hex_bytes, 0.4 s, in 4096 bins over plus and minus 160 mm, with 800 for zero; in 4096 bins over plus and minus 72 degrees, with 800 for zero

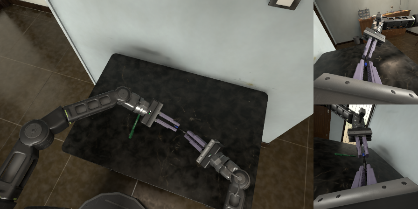R 99 899 290, -64 23 73, 55 -53 65, 9. L 40 880 325, 83 40 -38, -52 37 -77, 14. Camera 1010, -4 90 44, 100 4 0

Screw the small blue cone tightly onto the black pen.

800800800800800800FFF8078068017F98002B1DF5
